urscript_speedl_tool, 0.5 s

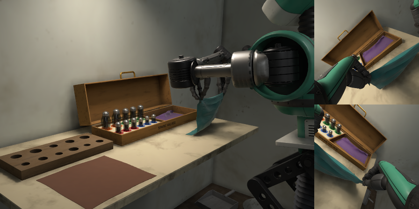R 334 252 1514, -3 100 0, -80 -2 60, 0, tips 13 41 126, 19 53 126, 3 51 126, -13 47 121, -28 49 109. L 198 252 1351, -2 100 2, 74 3 -67, 0, tips 13 -39 124, 20 -45 124, 4 -50 125, -13 -46 122, -28 -49 110. Base. Camera 1209, 0 21 98, 100 -2 0

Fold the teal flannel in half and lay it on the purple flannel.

speedl(in_tool([0.001, 0.003, -0.020, 0.00, 0.00, 0.00]), a=5) # right
rq_move(255) # right
set_thumb([0.000, 0.000, 0.000]) # right
set_index([0.000, 0.000, 0.000]) # right
set_middle([0.000, 0.000, 0.000]) # right
set_ring([0.000, 0.000, 0.000]) # right
set_little([0.000, 0.000, 0.000]) # right
speedl(in_tool([0.000, -0.003, -0.020, 0.00, 0.00, 0.00]), a=5) # left
rq_move(255) # left
set_thumb([0.000, 0.000, 0.000]) # left
set_index([0.000, 0.000, 0.000]) # left
set_middle([0.000, 0.000, 0.000]) # left
set_ring([0.000, 0.000, 0.000]) # left
set_little([0.000, 0.000, 0.000]) # left
set_base([0.000, 0.000, 0.000])
